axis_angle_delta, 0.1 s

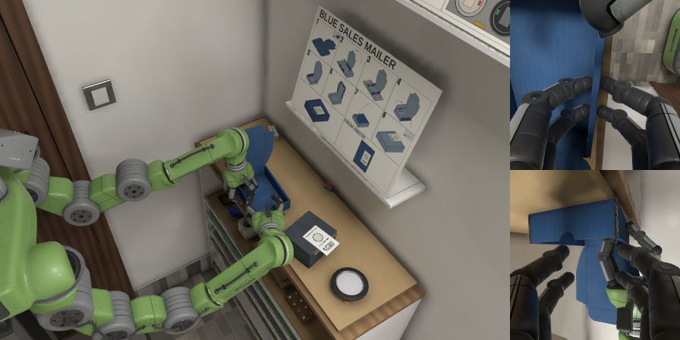R 668 -83 951, 38 85 -38, -91 41 1, 54, tips 18 -36 152, 18 34 152, -18 34 152, -18 -34 152. L 653 23 897, 11 0 -99, -99 1 -11, 5, tips 19 12 145, 18 -9 144, -18 -11 145, -18 10 144. Base. Camera 189 -841 2050, 35 59 -73, 86 -51 0

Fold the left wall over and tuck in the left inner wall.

right position: 0.4 -2.1 1.9; rotation: -0.50 -0.84 0.20 0.2; gripper: 12.1; thumb: 0.0 -3.2 -0.6; index: 0.0 3.6 -0.6; middle: 0.0 3.3 -0.5; ring: 0.0 -3.2 -0.5
left position: -0.1 -0.1 0.0; gripper: 1.0; thumb: 0.0 0.3 0.0; index: 0.0 -0.3 0.0; middle: 0.0 -0.3 0.0; ring: 0.0 0.3 0.0
base: 0.0 0.0 0.0
